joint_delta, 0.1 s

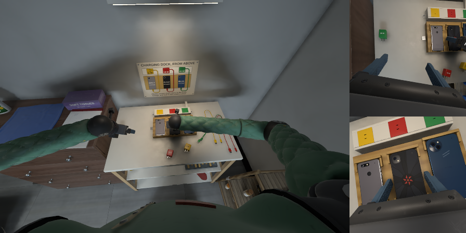R joints 47 36 -82 111 21 -78 -101, 681 -61 846, 50 -1 -86, -1 -100 0, 84. L joints 44 65 -71 137 -144 72 59, 567 240 1001, 46 -12 -88, -26 -96 0, 102. Torso joints 856. Base. Head -6 50. Camera 138 -5 1611, 63 -7 -77, -10 -99 0

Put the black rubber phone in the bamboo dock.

R500500500500501500500506 B500500500
